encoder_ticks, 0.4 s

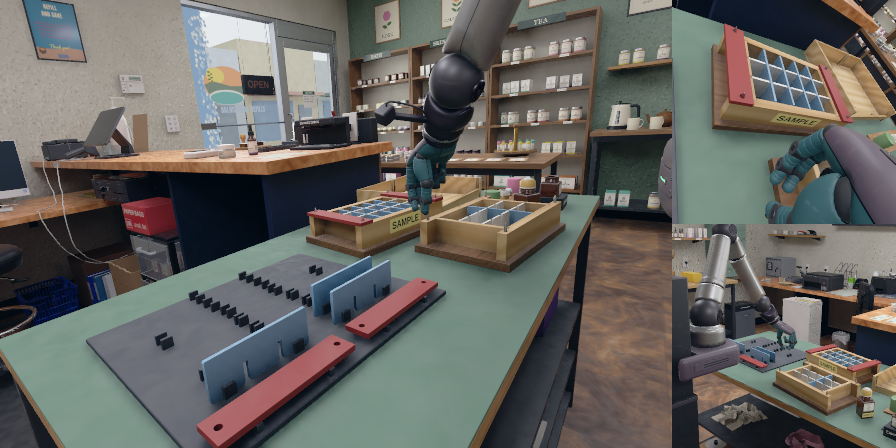R joints -31 34 -24 121 108 -19 -54, 491 -6 133, 0 0 -100, 71 -70 0, 14, tips 15 32 124, 23 61 125, 6 62 125, -10 40 66, -22 39 59. Torso joints 758. Base. Camera 178 621 291, 62 -74 -26, -78 -63 -8
1694,2434,1777,3427,3277,1835,1430,14,15,32,124,23,61,125,6,62,125,-10,40,66,-22,39,59,758,0,0,2048

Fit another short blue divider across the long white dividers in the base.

1615,2451,1800,3381,3177,1894,1404,14,15,32,124,24,62,126,6,61,125,-10,41,66,-21,39,59,758,0,0,2048
